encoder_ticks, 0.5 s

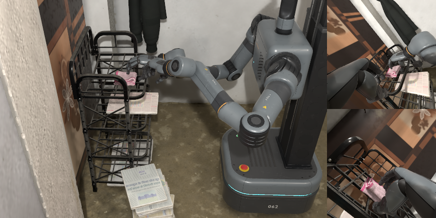R joints 19 13 -26 104 -26 -52 44, 674 -114 626, 62 -1 -78, 78 0 62, 48, tips 17 15 123, 26 79 125, 6 79 124, -15 79 121. L joints 42 71 -36 130 61 -41 26, 565 77 729, 31 -30 -90, -63 65 -43, 24, tips 17 -27 123, 25 -67 125, 6 -67 125, -14 -67 121. Torso joints 282. Camera 468 1401 1544, 4 -80 -59, -100 -4 -1
2262,2199,1750,3229,1754,1453,2551,48,17,15,123,26,79,125,6,79,124,-15,79,121,2522,2858,1639,3531,2740,1581,2345,24,17,-27,123,25,-67,125,6,-67,125,-14,-67,121,282

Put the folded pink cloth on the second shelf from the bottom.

2272,2194,1754,3191,1766,1467,2552,48,17,14,123,26,79,125,6,79,124,-15,80,121,2522,2858,1639,3530,2741,1581,2344,24,17,-27,123,25,-67,125,6,-68,124,-14,-67,121,281
